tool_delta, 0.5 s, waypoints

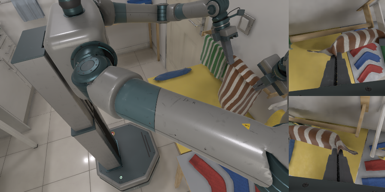R 424 532 450, 12 90 43, 36 36 -86, 2. L 370 532 623, 35 86 -38, 13 -45 -88, 3. Base. Camera 1641, -7 77 63, 100 9 0

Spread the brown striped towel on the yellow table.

R498505510500500500499 L498494510500500500499 B500500500
